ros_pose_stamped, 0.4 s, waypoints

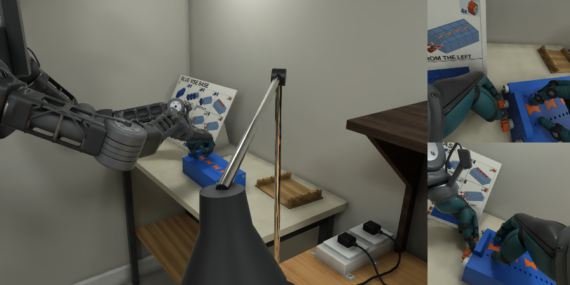R 633 63 78, 15 28 -95, 96 19 21, 20, tips 15 30 125, 24 64 125, 6 64 125, -10 40 66. L 647 136 28, -21 -70 -68, -87 -19 46, 9, tips 15 -30 125, 16 -65 126, 7 -43 74, -10 -40 66. Base. Camera 271 -1178 595, 29 89 -34, 95 -31 0
right_pose: {position: {x: 0.6330, y: 0.0628, z: 0.0776}, orientation: {x: -0.614, y: -0.772, z: -0.160, w: 0.031}}
right_gripper: {position: 0.0199}
right_thumb: {thumb_x: 0.0150, thumb_y: 0.0295, thumb_z: 0.1245}
right_index: {index_x: 0.0241, index_y: 0.0645, index_z: 0.1252}
right_middle: {middle_x: 0.0064, middle_y: 0.0643, middle_z: 0.1252}
right_ring: {ring_x: -0.0102, ring_y: 0.0402, ring_z: 0.0657}
left_pose: {position: {x: 0.6470, y: 0.1358, z: 0.0280}, orientation: {x: 0.762, y: -0.510, z: 0.115, w: 0.382}}
left_gripper: {position: 0.0095}
left_thumb: {thumb_x: 0.0150, thumb_y: -0.0298, thumb_z: 0.1245}
left_index: {index_x: 0.0158, index_y: -0.0653, index_z: 0.1259}
left_middle: {middle_x: 0.0067, middle_y: -0.0431, middle_z: 0.0738}
left_ring: {ring_x: -0.0099, ring_y: -0.0404, ring_z: 0.0658}
base: {forward: 0.0000, left: 0.0000, turn_left: 0.000}

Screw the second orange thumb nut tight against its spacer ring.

right_pose: {position: {x: 0.6289, y: 0.0626, z: 0.0614}, orientation: {x: -0.614, y: -0.773, z: -0.157, w: 0.028}}
right_gripper: {position: 0.0260}
right_thumb: {thumb_x: 0.0136, thumb_y: 0.0239, thumb_z: 0.1252}
right_middle: {middle_x: 0.0064, middle_y: 0.0650, middle_z: 0.1252}
right_ring: {ring_x: -0.0101, ring_y: 0.0402, ring_z: 0.0652}
left_pose: {position: {x: 0.6450, y: 0.1362, z: 0.0267}, orientation: {x: 0.762, y: -0.510, z: 0.115, w: 0.382}}
left_gripper: {position: 0.0000}
left_thumb: {thumb_x: 0.0150, thumb_y: -0.0286, thumb_z: 0.1246}
left_index: {index_x: 0.0163, index_y: -0.0544, index_z: 0.1256}
left_middle: {middle_x: 0.0061, middle_y: -0.0435, middle_z: 0.0748}
left_ring: {ring_x: -0.0098, ring_y: -0.0402, ring_z: 0.0657}
base: {forward: 0.0001, left: 0.0001, turn_left: 0.000}
